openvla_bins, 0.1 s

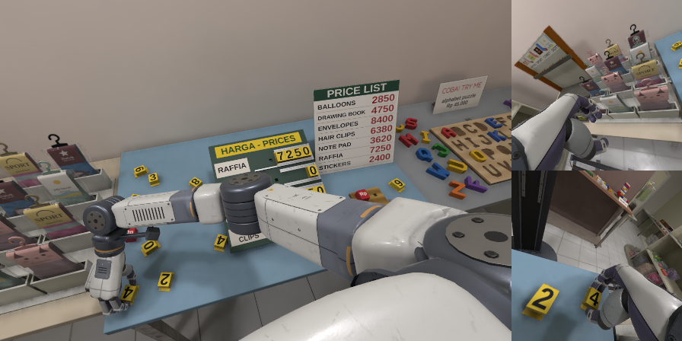R -319 303 629, 0 65 76, -13 75 -65, 35, tips 15 22 124, 24 73 125, 6 73 125, -10 40 66, -21 39 59. L -549 216 383, -1 65 76, 71 54 -46, 37, tips 15 -20 124, 24 -73 125, 6 -73 125, -10 -41 66, -21 -39 59. Base. Head -31 49. Camera 696, 0 -65 -76

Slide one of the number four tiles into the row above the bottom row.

128 128 128 128 128 128 78 128 128 128 128 127 128 128 127 128 128 128 128 128 128 128 128 128 128 128 128 128 100 128 128 128 128 128 128 128 128 128 128 128 128 128 128 128 128 128 128 128 128
